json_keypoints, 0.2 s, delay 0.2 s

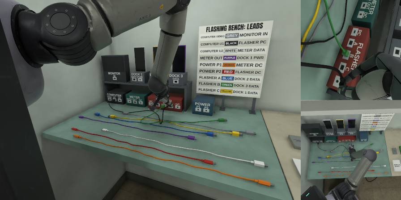R 402 -465 77, 19 -67 -72, 96 28 -1, 1, tips 12 30 105, 13 51 106, 5 37 55, -8 35 49. Base. Camera -330 -268 362, 94 -13 -33, -16 -99 -5
{"arm": {"points": [379.2, -385.0, 163.6, 391.7, -468.3, 77.4, 412.2, -462.3, 77.3], "thumb": [12.0, 29.8, 104.9], "index": [13.3, 50.7, 105.9], "middle": [5.3, 36.9, 54.6], "ring": [-8.1, 34.9, 49.1]}, "base": [0.0, 0.0, 0.000]}

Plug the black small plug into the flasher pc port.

{"arm": {"points": [398.4, -340.0, 161.6, 439.9, -412.9, 75.2, 456.0, -400.9, 75.2], "thumb": [13.4, 38.5, 102.6], "index": [14.9, 41.6, 103.0], "middle": [5.2, 36.8, 54.9]}}
